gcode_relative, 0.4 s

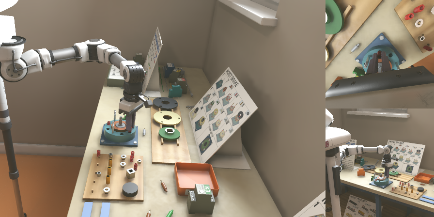R 722 -142 73, 0 0 -100, -52 -85 0, 11. Base. Camera 692 -1167 684, 13 88 -45, 99 -9 11

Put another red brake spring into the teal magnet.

G91 G1 X-0.5 Y-0.1 Z-13.4 A0.0 B0.0 C0.0 S9.4
